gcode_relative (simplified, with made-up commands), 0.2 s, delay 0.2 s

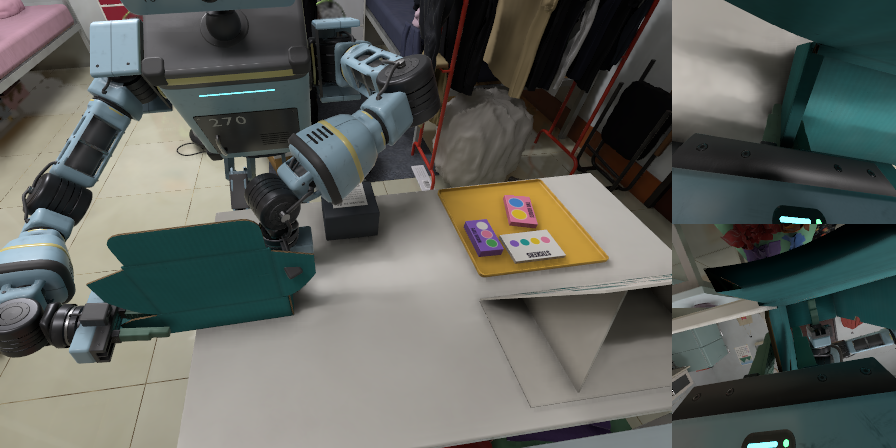R 633 -141 45, -3 97 -25, -100 -2 3, 25. L 550 77 16, 0 0 -100, 1 -100 0, 9. Base. Camera 960 132 586, -69 7 -72, 13 99 -3

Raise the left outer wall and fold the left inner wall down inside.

T1 G91 G1 X0.1 Y-23.9 Z5.9
T2 G91 G1 X-0.4 Y17.1 Z0.5 A0.0 B0.0 C0.0 S0.0
